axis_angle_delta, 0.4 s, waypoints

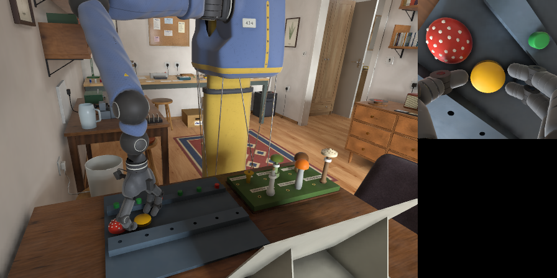R 644 -665 769, 0 1 -100, -67 74 1, 56, tips 0 -40 164, 15 39 167, -15 39 166. Base. Camera 1310 -721 1293, -86 35 -36, 37 93 3

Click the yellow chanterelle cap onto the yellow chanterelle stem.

position: 0.1 0.0 -0.5; gripper: 4.4; thumb: 0.0 0.5 -0.6; index: 0.0 -0.8 -0.7; middle: 0.0 -0.8 -0.7
base: 0.0 0.0 0.0
